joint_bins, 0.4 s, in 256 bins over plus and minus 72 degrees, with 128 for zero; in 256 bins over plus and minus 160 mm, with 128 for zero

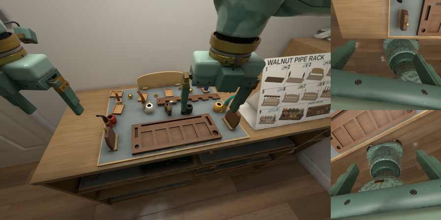R joints 131 31 -92 116 -98 111 -132, 400 -96 260, 0 0 -100, 0 -100 0, 110. L joints 162 61 -126 126 156 -110 92, 381 276 259, 0 0 -100, 0 -100 0, 110. Torso joints 235. Base. Camera 191 2 468, 68 2 -73, 3 -100 0

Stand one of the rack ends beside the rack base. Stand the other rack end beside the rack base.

128 128 128 128 128 128 128 255 128 128 128 128 128 128 128 255 128 166 90 138
